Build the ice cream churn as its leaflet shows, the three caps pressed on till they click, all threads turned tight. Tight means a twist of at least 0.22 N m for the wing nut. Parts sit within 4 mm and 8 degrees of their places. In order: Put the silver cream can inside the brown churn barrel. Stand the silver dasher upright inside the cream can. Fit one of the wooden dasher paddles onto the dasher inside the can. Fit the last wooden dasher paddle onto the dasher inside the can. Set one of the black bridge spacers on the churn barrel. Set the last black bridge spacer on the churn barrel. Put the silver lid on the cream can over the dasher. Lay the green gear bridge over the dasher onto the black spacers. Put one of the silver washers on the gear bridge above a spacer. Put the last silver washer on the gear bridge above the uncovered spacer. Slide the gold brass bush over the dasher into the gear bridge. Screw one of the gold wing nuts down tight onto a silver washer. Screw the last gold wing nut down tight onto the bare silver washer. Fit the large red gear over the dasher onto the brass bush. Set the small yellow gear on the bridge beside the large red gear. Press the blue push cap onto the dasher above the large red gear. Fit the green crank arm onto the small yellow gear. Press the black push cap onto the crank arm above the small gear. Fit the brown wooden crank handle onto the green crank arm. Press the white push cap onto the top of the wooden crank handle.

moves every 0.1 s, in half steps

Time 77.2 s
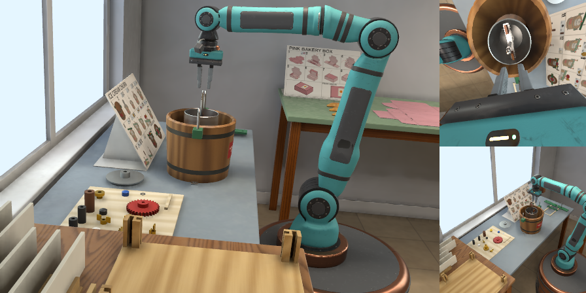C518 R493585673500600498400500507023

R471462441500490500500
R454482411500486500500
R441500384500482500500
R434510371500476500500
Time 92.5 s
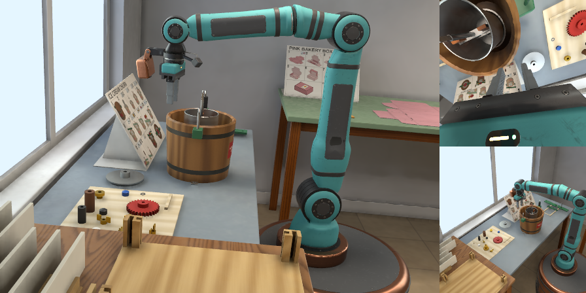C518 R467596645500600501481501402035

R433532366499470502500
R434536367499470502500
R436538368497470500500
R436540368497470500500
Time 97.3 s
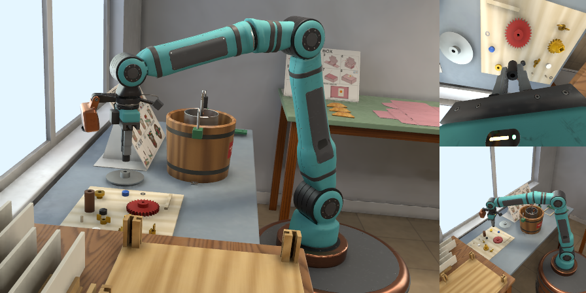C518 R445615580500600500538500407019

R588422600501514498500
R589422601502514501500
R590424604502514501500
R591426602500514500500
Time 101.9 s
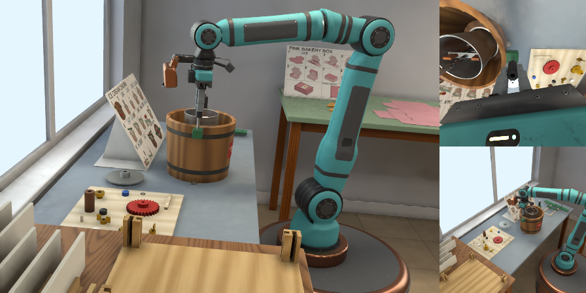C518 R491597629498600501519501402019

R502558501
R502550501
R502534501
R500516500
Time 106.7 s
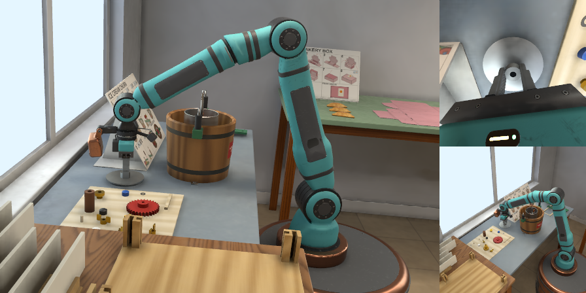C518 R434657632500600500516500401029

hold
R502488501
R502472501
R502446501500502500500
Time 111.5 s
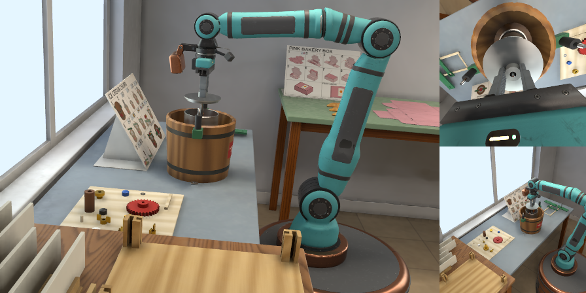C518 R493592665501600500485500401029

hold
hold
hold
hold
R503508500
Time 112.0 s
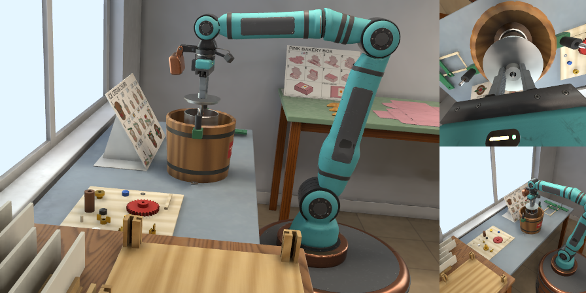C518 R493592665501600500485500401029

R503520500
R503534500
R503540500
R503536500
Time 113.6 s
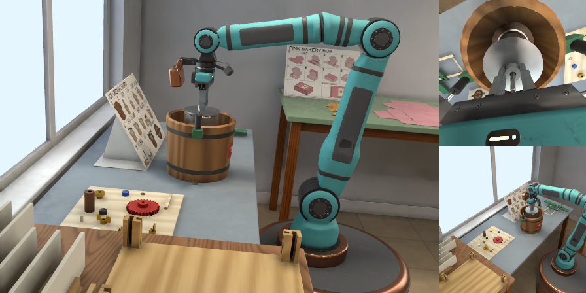C518 R494603665500600500485500401029

R499498504
R498500503
R497500500
R500504497
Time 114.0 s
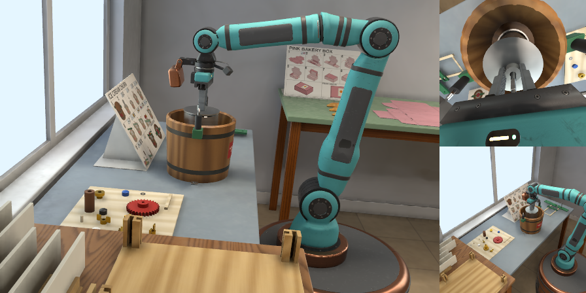C518 R493603665501600500485500401029

R502506497
R503512500
R503514500
R503514500
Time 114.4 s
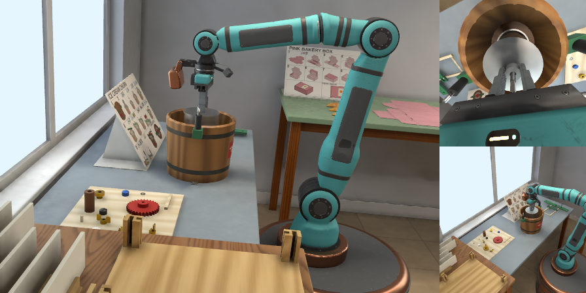C518 R493605665500600500485500401029

R503512500
R503508500
R503504500
R503500500
R503498500
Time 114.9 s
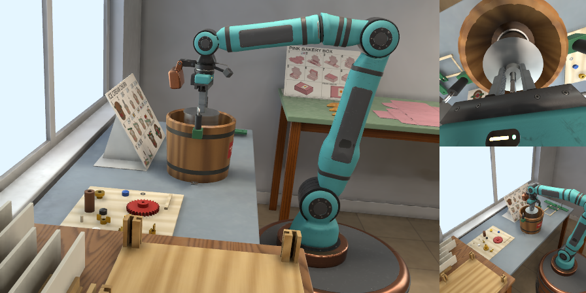C518 R493605665500600500485500401029

R503496500
hold
hold
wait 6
R503498500500500500529
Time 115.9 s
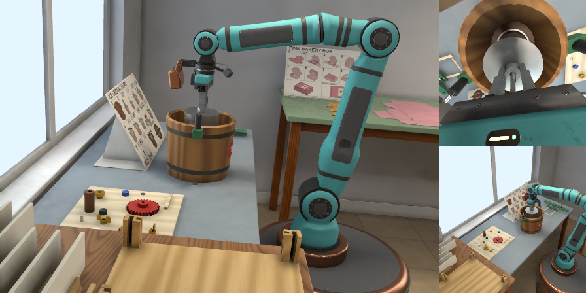C518 R493605665500600500485500401029

hold
hold
R501498498
R501488498
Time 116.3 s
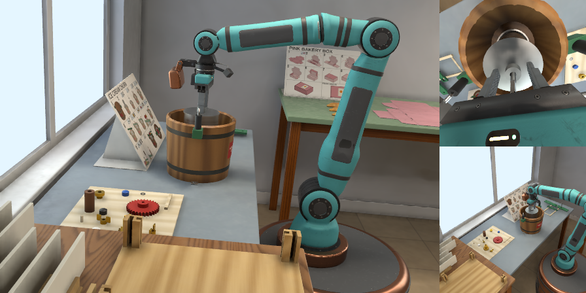C518 R493605665500600500485500401058

R503472500
R503446500
R503418500
R502404501
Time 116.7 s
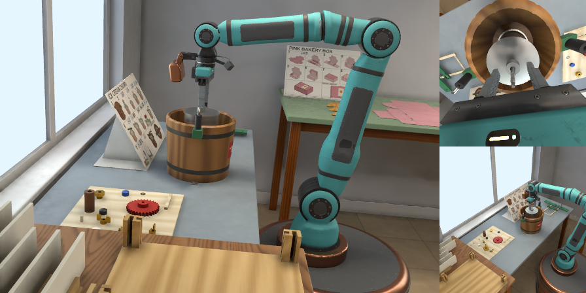C518 R493596664500600500485500401058

R502408504
R503428522
R506452552
R511474590
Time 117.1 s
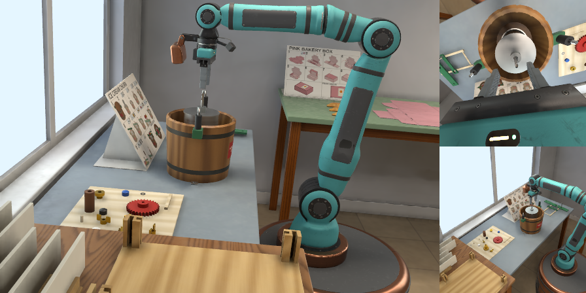C518 R494583668500600500485500401058

R511494623
R514508642
R515522651
R517530652502498501500
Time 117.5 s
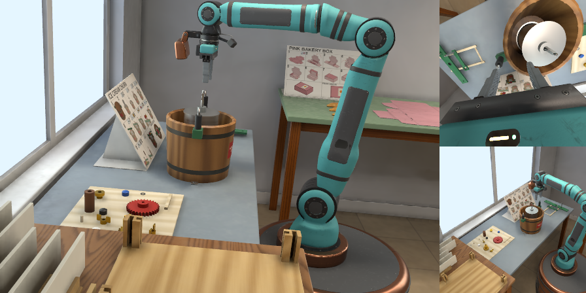C518 R495583691500600499485499401058

R517536652
R517542652503498500500
R515546651503498500500
R515552648
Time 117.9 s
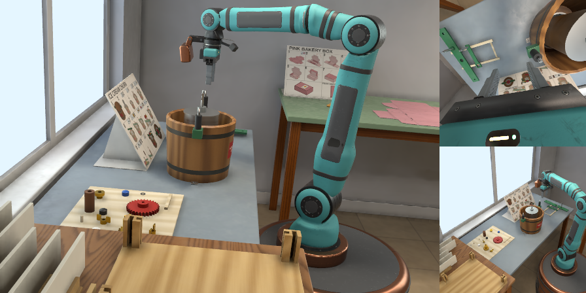C518 R498591718500600499486499401058

R516556646503498500500
R516560643503498500500
R514564642503496500500
R514570640
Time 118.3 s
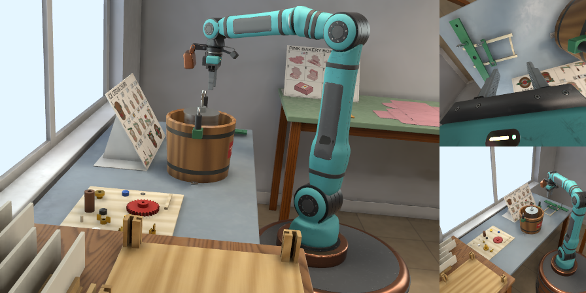C518 R500601744500600499488499401058

R513574637
R514582632
R513588627503498500500
R512598618
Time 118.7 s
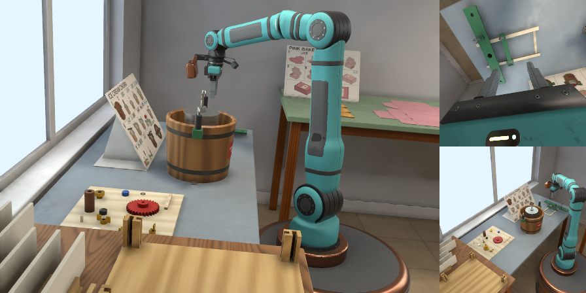C518 R502615768500600499489499401058

R511608610
R509618596502498501500
R509628579
R505626554
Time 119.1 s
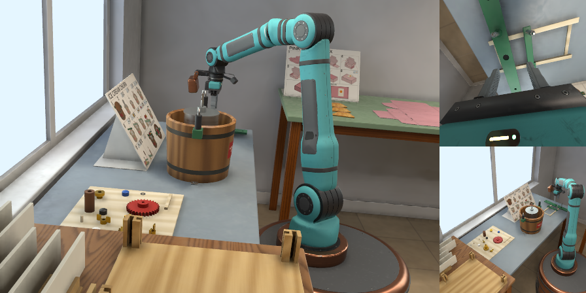C518 R504636787500600500490500401058

R505618531
R502594511
R502568501
R501540498
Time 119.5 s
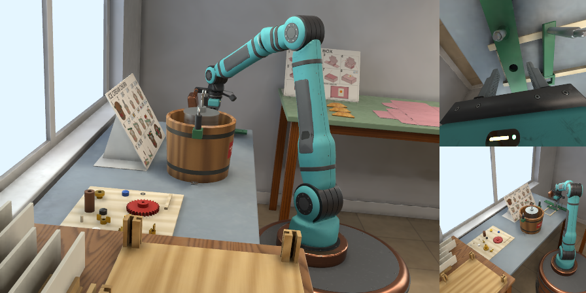C518 R504655791500600500490500401058

R501518498
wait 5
R500498497
hold
hold
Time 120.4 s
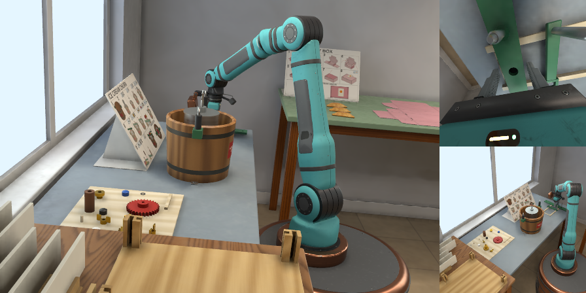C518 R504657791500600500490500401058

R500496497
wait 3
R501498498500500500460
R501498498500500500460
R501498498500500500460
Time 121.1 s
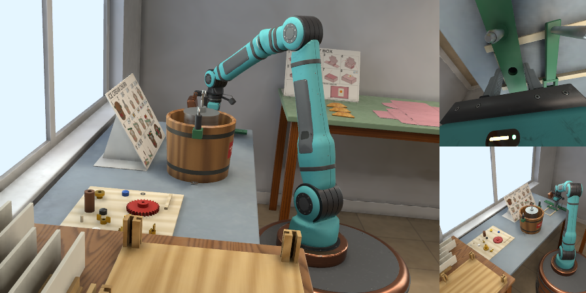C518 R504657791500600500490500401044

R501498498500500500490
R501494498500500500490
R501482498500498500490
R502462497
R502428494500492500500
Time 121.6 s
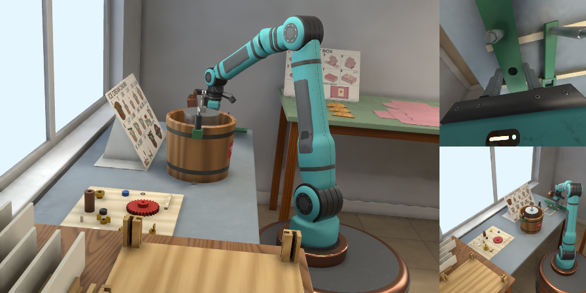C518 R504654790500600500491500400044

R501398486500484500500
R500372473500476500500
R502362457500468500500
R502362440500464500500
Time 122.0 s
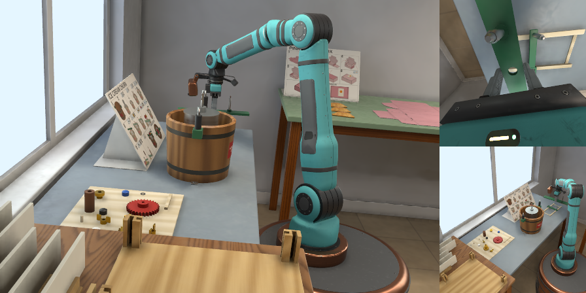C518 R504633785500600500507500400044

R503368425500460500500
R501378411500456500500
R501386401500452500500
R501396391500450500500
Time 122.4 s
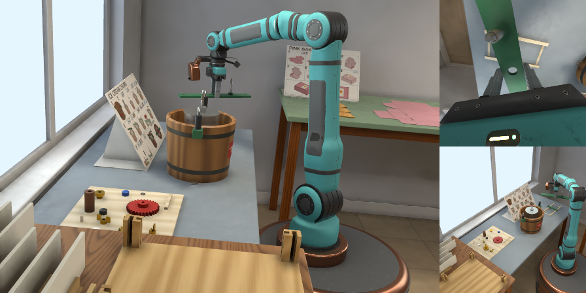C518 R504612770500600500535500406044

R501402384500448500500
R503410378500446500500
R503416375499446502500
R502424370499446502500
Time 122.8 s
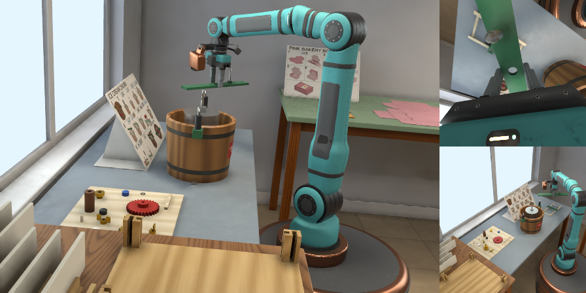C518 R504597748500600500564500423044

R502430367498446499500
R502436362498446499500
R502442360498448499500
R503448358499448502500
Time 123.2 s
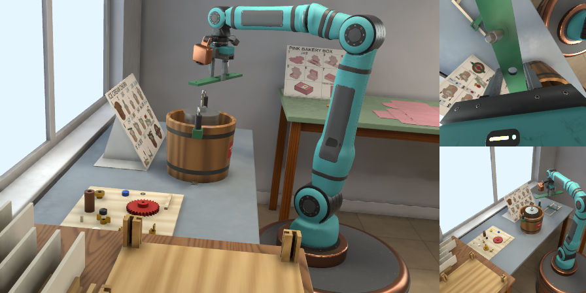C518 R504587724500600500586500449044

R503452358499450502500
R501458357499452502500
R503464355498456499500
R501474357498460499500
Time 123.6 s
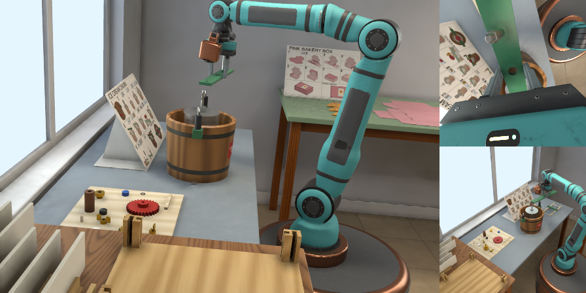C518 R505580699500600500597500476044

R502482362498466499500
R500494378499472502500
R502506400499480502500
R502516434499486502500
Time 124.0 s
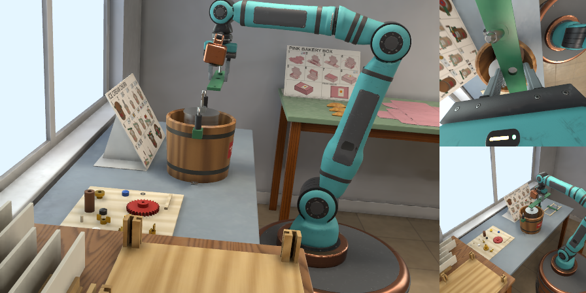C518 R505580678500600500600500492044

R502522464
R501516486
R501508496
hold
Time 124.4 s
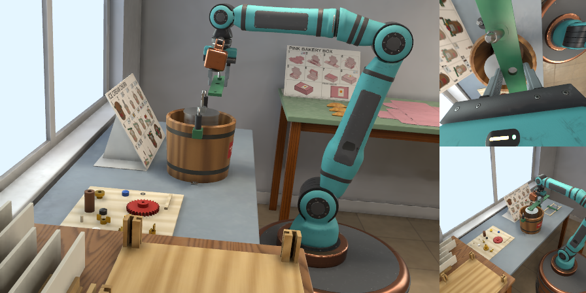C518 R505584675500600500600500494044

hold
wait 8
R488494489
R473492475
R455492459500498500500
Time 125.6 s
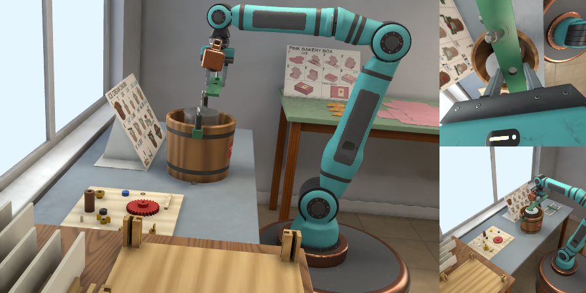C518 R502583673500600500600500494044

R447494451
R452500454
R462504464
R481510479
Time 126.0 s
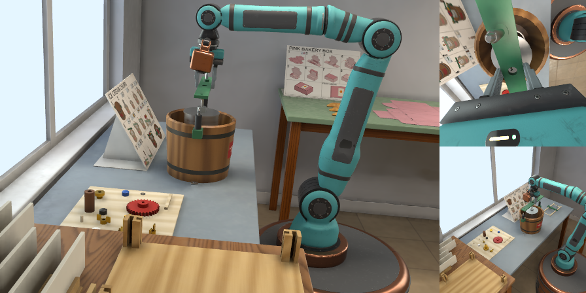C518 R493584665500600500600500495044

R494516491
R501530498
R503542500
R500542500
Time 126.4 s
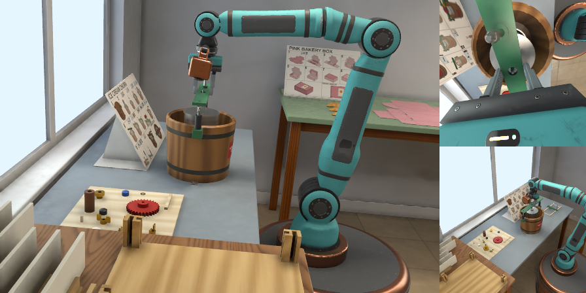C518 R493591665500600500600500495044

R503536500
R503524500
R503516500
R500504500
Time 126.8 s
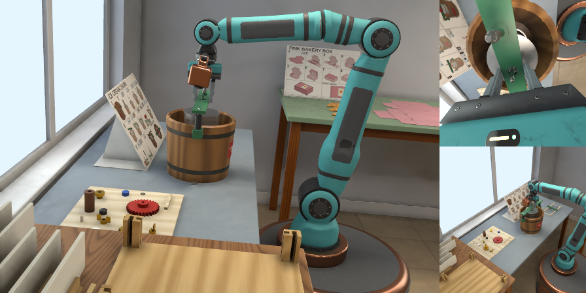C518 R493597664500600500600500495044

R497498500
R498496499
R502496497
R505496496500500500500
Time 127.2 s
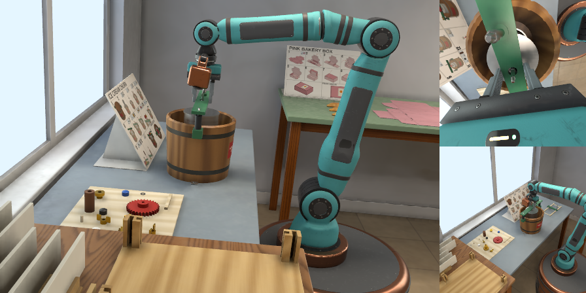C518 R493597664500600500600500495044

hold
R506496502
R505496504
R502496504
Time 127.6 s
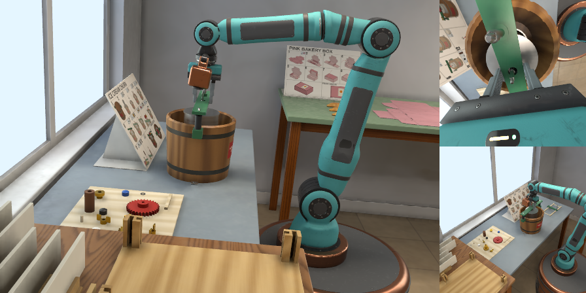C518 R493597665500600500600500495044

R500496503
R497496500
hold
R501500498
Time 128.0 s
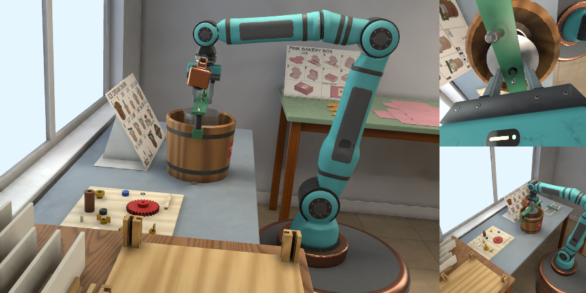C518 R493598665501600500600499495044

R504502498
R504504498
R503502500
R503500500
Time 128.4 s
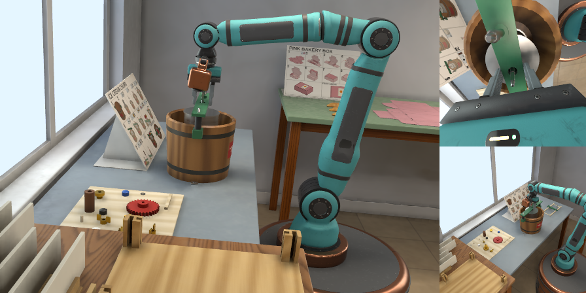C518 R493599664500600500600500495044

hold
hold
R503500500500500500510
R503500500500500500508
hold
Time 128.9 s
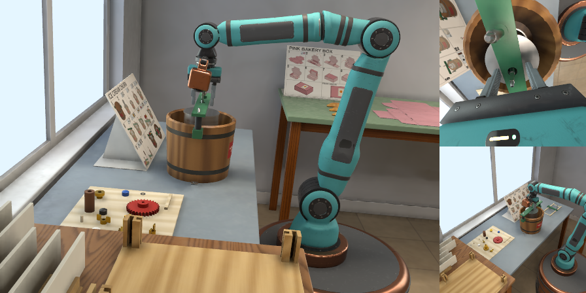C518 R493599664500600500600500495052

hold
R500490500
R500472500
R502448501
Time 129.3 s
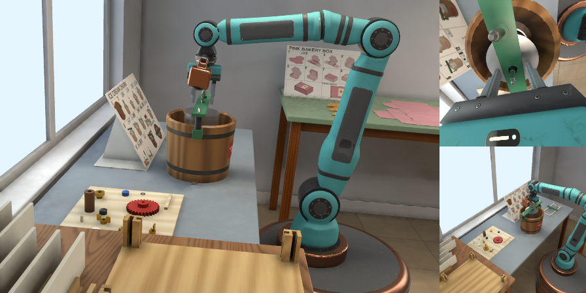C518 R493597664500600500600500495052

R503424500
R498416493
R490426483500504500500
R475452459500510500500
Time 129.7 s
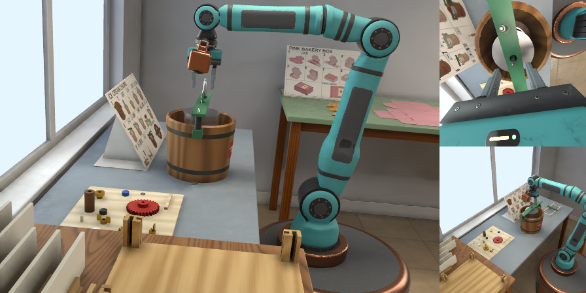C518 R492583663500600500600500494052

R457482431500518500500
R440512403500526500500
R430538389500532500500
R427556384500538500500
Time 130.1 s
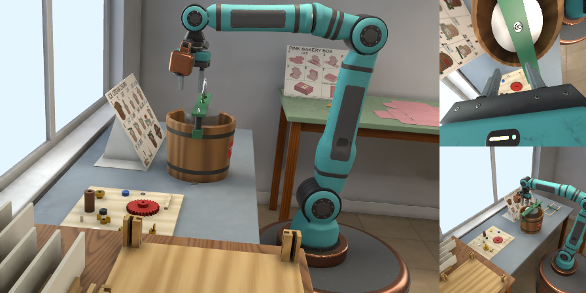C518 R481586646500600500597500478052

R428568385500542500500
R430578389499546502500
R432588393499548502500
R436596398499550502500
